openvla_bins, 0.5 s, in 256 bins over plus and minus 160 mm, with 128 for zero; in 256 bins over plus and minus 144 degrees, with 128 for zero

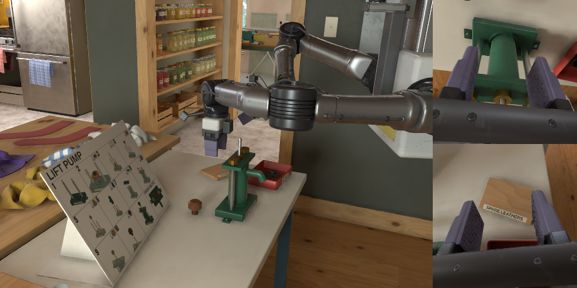R 106 -98 1488, -75 46 48, 37 -30 88, 57. L -2 14 1259, -2 94 34, 38 -31 87, 58. Base. Camera 617, 3 -94 -33

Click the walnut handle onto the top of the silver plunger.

128 128 128 128 128 128 156 85 208 118 128 128 128 157 128 128 128
